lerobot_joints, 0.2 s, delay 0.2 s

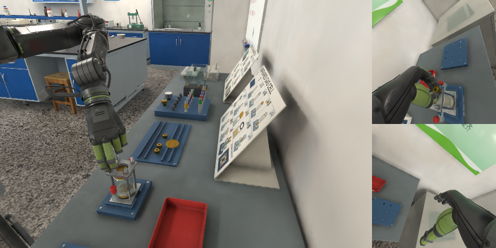R joints 116 37 -77 95 82 -98 56, 502 -148 423, 0 0 -100, 100 0 0, 96, tips 15 -12 123, 21 106 124, 4 106 125, -13 107 122, -28 104 102. L joints 111 72 -122 124 69 -37 20, 443 234 135, 13 2 -99, -76 65 -8, 10, tips 15 -35 124, 24 -60 126, 6 -59 125, -10 -43 56, -22 -42 50. Torso joints 453. Base. Camera 787 -55 467, -38 79 -48, 90 44 1
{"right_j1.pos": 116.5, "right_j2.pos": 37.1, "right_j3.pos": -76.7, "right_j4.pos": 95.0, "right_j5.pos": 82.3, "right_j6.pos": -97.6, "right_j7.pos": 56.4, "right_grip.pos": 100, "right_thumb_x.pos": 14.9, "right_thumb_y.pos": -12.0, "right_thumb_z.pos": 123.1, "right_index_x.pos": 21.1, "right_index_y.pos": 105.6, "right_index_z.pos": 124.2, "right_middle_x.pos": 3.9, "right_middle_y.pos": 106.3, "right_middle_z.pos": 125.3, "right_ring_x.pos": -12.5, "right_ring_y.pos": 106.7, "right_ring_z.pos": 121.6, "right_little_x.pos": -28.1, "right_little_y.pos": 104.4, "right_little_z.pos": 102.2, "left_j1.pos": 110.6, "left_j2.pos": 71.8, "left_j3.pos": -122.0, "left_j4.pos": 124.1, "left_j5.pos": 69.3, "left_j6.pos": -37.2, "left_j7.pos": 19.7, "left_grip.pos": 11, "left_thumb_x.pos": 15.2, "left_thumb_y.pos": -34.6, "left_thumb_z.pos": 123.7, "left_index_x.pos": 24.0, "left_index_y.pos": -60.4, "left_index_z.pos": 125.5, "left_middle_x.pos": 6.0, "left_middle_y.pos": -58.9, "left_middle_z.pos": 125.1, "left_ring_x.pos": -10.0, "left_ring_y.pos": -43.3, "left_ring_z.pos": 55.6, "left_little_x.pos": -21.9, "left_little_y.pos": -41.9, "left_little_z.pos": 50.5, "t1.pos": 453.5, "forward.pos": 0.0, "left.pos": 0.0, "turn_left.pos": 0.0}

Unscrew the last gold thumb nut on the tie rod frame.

{"right_j1.pos": 116.6, "right_j2.pos": 37.0, "right_j3.pos": -76.7, "right_j4.pos": 94.7, "right_j5.pos": 82.3, "right_j6.pos": -97.7, "right_j7.pos": 56.3, "right_grip.pos": 100, "right_thumb_x.pos": 14.9, "right_thumb_y.pos": -12.0, "right_thumb_z.pos": 123.1, "right_index_x.pos": 21.1, "right_index_y.pos": 105.6, "right_index_z.pos": 124.3, "right_middle_x.pos": 3.9, "right_middle_y.pos": 106.3, "right_middle_z.pos": 125.3, "right_ring_x.pos": -12.6, "right_ring_y.pos": 106.7, "right_ring_z.pos": 121.6, "right_little_x.pos": -28.2, "right_little_y.pos": 104.3, "right_little_z.pos": 102.2, "left_j1.pos": 105.4, "left_j2.pos": 64.1, "left_j3.pos": -116.3, "left_j4.pos": 131.7, "left_j5.pos": 44.0, "left_j6.pos": -63.6, "left_j7.pos": 71.8, "left_grip.pos": 0, "left_thumb_x.pos": 17.2, "left_thumb_y.pos": -49.4, "left_thumb_z.pos": 118.7, "left_index_x.pos": 22.2, "left_index_y.pos": -50.4, "left_index_z.pos": 122.5, "left_middle_x.pos": 6.0, "left_middle_y.pos": -51.0, "left_middle_z.pos": 121.1, "left_ring_x.pos": -10.1, "left_ring_y.pos": -43.6, "left_ring_z.pos": 55.4, "left_little_x.pos": -21.5, "left_little_y.pos": -41.9, "left_little_z.pos": 50.5, "t1.pos": 452.4, "forward.pos": 0.0, "left.pos": -0.1, "turn_left.pos": 0.0}
